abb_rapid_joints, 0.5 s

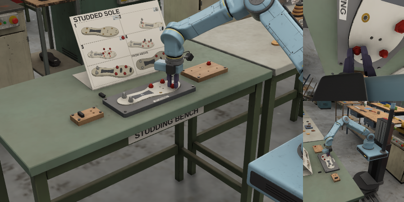R joints 17 56 46 82 -63 71 -94, 653 88 918, 0 0 -100, 92 39 0, 16. Torso joints 528. Base. Camera -480 1065 1608, 71 -54 -45, -62 -79 -3
MoveAbsJ [16.6,55.8,45.8,82.0,-62.9,71.3,-94.5], vmax, fine, tool0;
g_MoveTo 15.7;
Set_torso [528.2];
Set_base [0.0,0.0,0.0];

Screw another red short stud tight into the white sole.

MoveAbsJ [13.6,53.9,40.4,81.8,-56.9,68.8,-67.9], vmax, fine, tool0;
g_MoveTo 0.0;
Set_base [0.0,0.2,0.0];
